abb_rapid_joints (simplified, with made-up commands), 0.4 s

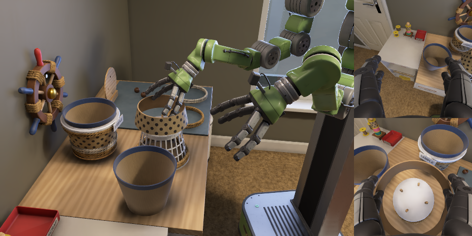R joints -26 4 66 40 14 -76 120, 689 72 1034, 69 22 -69, 31 -95 1, 126, tips 18 -79 144, 18 79 144, -18 75 146, -18 -75 145. L joints 44 -10 85 59 69 -110 95, 560 471 1176, 79 0 -62, 0 -100 0, 126, tips 18 74 147, 18 -74 147, -18 -74 147, -18 74 147. Torso joints 738. Base. Camera 763 1099 1613, -11 -84 -53, -99 13 2
T_ROB_R: MoveAbsJ [-26.2,4.4,66.2,39.9,14.3,-75.6,119.7], v10, fine, tool0;
T_ROB_R: g_MoveTo 126.1;
T_ROB_R: Set_thumb [18.4,-79.2,144.0];
T_ROB_R: Set_index [18.4,78.7,143.7];
T_ROB_R: Set_middle [-18.4,75.5,145.5];
T_ROB_R: Set_ring [-18.4,-75.3,145.3];
T_ROB_L: MoveAbsJ [44.2,-9.8,84.7,58.5,69.0,-110.3,95.4], v10, fine, tool0;
T_ROB_L: g_MoveTo 126.1;
T_ROB_L: Set_thumb [18.4,74.0,146.6];
T_ROB_L: Set_index [18.4,-74.1,146.5];
T_ROB_L: Set_middle [-18.4,-74.1,146.5];
T_ROB_L: Set_ring [-18.4,74.1,146.5];
Set_torso [737.8];
Set_base [0.0,0.0,0.0];

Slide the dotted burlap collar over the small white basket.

T_ROB_R: MoveAbsJ [-26.1,3.9,60.6,39.0,11.8,-67.8,117.9], v150, fine, tool0;
T_ROB_R: Set_thumb [18.4,-78.5,143.7];
T_ROB_R: Set_index [18.4,78.8,143.6];
T_ROB_R: Set_middle [-18.4,99.5,130.6];
T_ROB_R: Set_ring [-18.4,-101.3,129.3];
T_ROB_L: MoveAbsJ [44.3,-9.8,84.7,58.5,69.1,-110.4,95.4], v10, fine, tool0;
